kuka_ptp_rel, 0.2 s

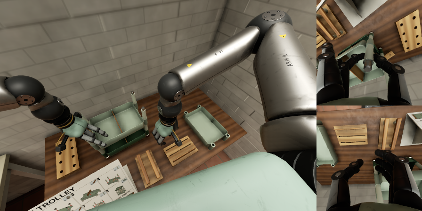R joints 104 31 -111 137 -71 -2 90, 347 -121 291, 1 0 -100, -24 97 0, 28, tips 0 -24 145, 23 22 146, 0 22 147, -23 22 147. L joints 111 49 -120 124 -68 5 50, 433 225 300, -1 -5 -100, 38 92 -6, 14, tips 0 16 143, 23 -89 140, 0 -15 146, -23 -78 145. Torso joints 811. Base. Camera 127 -20 831, 59 -17 -79, -28 -96 0

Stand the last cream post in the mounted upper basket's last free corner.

R: PTP_REL {A1 0.01, A2 0.02, A3 0.01, A4 -0.04, A5 0.00, A6 0.05, A7 -0.06}
R: GRIP(28.6)
L: PTP_REL {A1 0.00, A2 -0.15, A3 0.10, A4 -0.10, A5 -0.04, A6 0.10, A7 0.07}
L: GRIP(0.0)
L: SET_thumb({thumb_x 0.0, thumb_y 26.1, thumb_z 21.8})
L: SET_middle({middle_x 0.0, middle_y -34.5, middle_z 40.9})
